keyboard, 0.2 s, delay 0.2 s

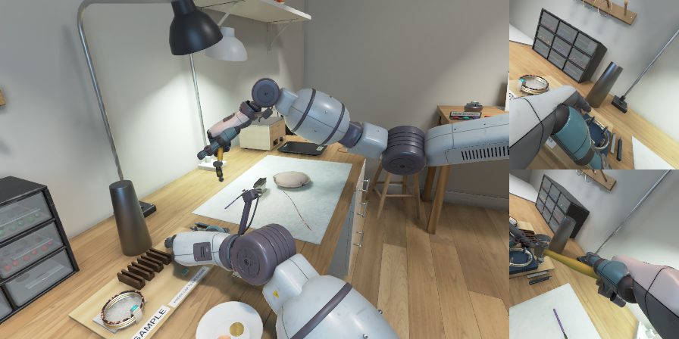R -115 289 779, -13 99 5, -99 -13 -6, 0, tips 83 119 97, 33 54 71, 7 54 66. L -158 386 530, -19 49 85, 97 -2 23, 79, tips 22 8 153, 21 -128 153, 9 -55 91. Base. Camera 426, -2 38 93, 100 6 0

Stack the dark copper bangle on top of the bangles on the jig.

L> r6 thumb 0 -7 1 index 0 3 1
